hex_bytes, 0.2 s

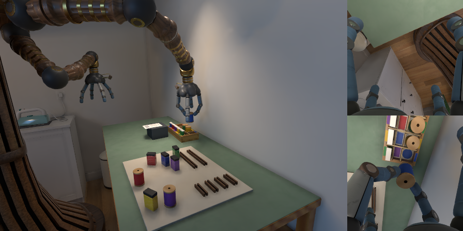R 83 238 1025, 4 99 10, 98 -2 -18, 34, tips 0 -26 179, 124 0 173, 0 27 180, -132 0 169. L -550 156 1276, 0 100 0, 70 0 -71, 195, tips 0 110 179, 110 0 179, 0 -110 179, -110 0 179. Base. Camera 409, -1 24 97, 100 5 0

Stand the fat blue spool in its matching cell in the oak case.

8DD8119227FD8117A3E698008008008008008007F67F48058108008028017FC801800800800000800800800800800800800800800800800800800800800
